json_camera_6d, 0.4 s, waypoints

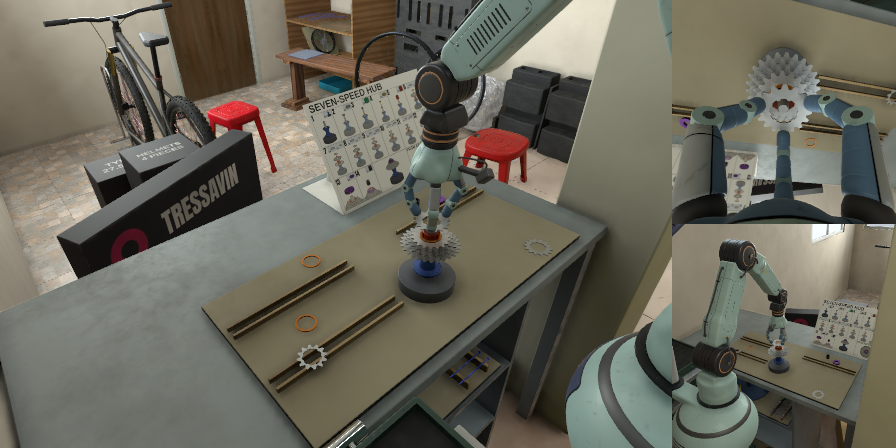R 180 -17 844, 3 81 58, -94 21 -25, 49, tips 0 -32 146, 31 16 146, -27 15 147. Base. Camera 1490, -4 -81 -58
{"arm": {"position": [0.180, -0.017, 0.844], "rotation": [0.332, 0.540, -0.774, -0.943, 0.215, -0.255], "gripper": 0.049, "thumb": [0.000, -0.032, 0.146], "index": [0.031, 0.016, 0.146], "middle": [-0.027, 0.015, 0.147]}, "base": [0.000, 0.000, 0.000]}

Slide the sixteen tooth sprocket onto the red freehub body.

{"arm": {"position": [0.182, -0.006, 0.852], "rotation": [0.333, 0.543, -0.771, -0.942, 0.221, -0.251], "gripper": 0.035, "thumb": [0.000, -0.014, 0.139], "index": [0.005, 0.002, 0.134], "middle": [-0.001, 0.001, 0.134]}, "base": [0.000, 0.000, 0.000]}
